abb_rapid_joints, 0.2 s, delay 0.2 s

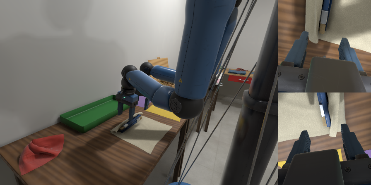R joints -26 -2 104 -3 -97 -64, 411 -62 104, 10 0 -99, 99 0 10, 60. L joints -22 -4 106 -2 -97 -68, 410 90 103, 10 0 -99, -99 0 -10, 59. Torso joints 776. Base. Camera -2 626 456, 50 -80 -32, -84 -54 4
T_ROB_R: MoveAbsJ [-26.4,-1.8,103.9,-2.5,-96.7,-64.2], vmax, fine, tool0;
T_ROB_R: g_MoveTo 60.0;
T_ROB_L: MoveAbsJ [-22.2,-3.8,105.8,-2.3,-96.5,-68.0], vmax, fine, tool0;
T_ROB_L: g_MoveTo 59.5;
Set_torso [776.1];
Set_base [0.0,0.0,0.0];

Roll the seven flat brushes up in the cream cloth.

T_ROB_R: MoveAbsJ [-25.8,1.5,95.5,-0.9,-94.6,-64.5], vmax, fine, tool0;
T_ROB_R: g_MoveTo 47.0;
T_ROB_L: MoveAbsJ [-22.0,-0.4,97.4,-1.3,-94.7,-67.9], vmax, fine, tool0;
T_ROB_L: g_MoveTo 46.5;
Set_base [0.0,0.1,0.0];
